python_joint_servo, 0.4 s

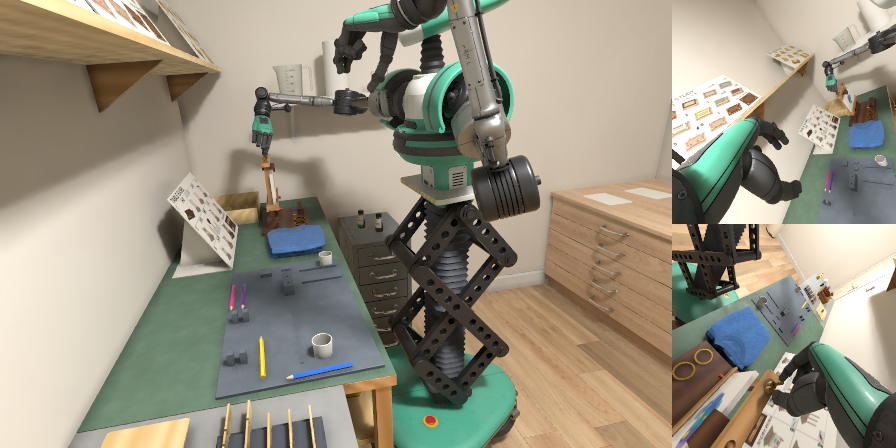R joints 86 70 -72 59 115 -96 -108, 488 -492 1084, 24 -8 -97, -10 99 -10, 6, tips 15 32 125, 15 61 126, 7 44 74, -10 40 66, -21 39 60. L joints 29 57 41 121 117 -99 -8, 301 303 1326, 30 -40 -87, -51 70 -50, 57, tips 15 -11 124, 23 -83 126, 6 -82 126, -10 -40 66, -21 -39 59. Torso joints 323. Base. Camera 488 1039 1315, -16 -93 -34, -98 19 -8
right.servo_j([1.508, 1.214, -1.252, 1.029, 2.013, -1.682, -1.882])
right.gripper.move(0.006)
right.move_thumb(0.015, 0.032, 0.125)
right.move_index(0.015, 0.061, 0.126)
right.move_middle(0.007, 0.044, 0.074)
right.move_ring(-0.010, 0.040, 0.066)
right.move_little(-0.021, 0.039, 0.060)
left.servo_j([0.510, 1.003, 0.718, 2.109, 2.036, -1.720, -0.136])
left.gripper.move(0.057)
left.move_thumb(0.015, -0.011, 0.124)
left.move_index(0.023, -0.083, 0.126)
left.move_middle(0.006, -0.082, 0.126)
left.move_ring(-0.010, -0.040, 0.066)
left.move_little(-0.021, -0.039, 0.059)
torso.move(0.323)
base.move(0.000, 0.000, 0.000)

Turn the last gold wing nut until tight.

right.servo_j([1.486, 1.207, -1.255, 1.022, 2.010, -1.676, -1.910])
right.gripper.move(0.005)
right.move_thumb(0.016, 0.032, 0.125)
right.move_index(0.015, 0.062, 0.126)
right.move_little(-0.021, 0.040, 0.060)
left.servo_j([0.509, 1.003, 0.716, 2.107, 2.035, -1.720, -0.138])
left.move_little(-0.021, -0.040, 0.059)
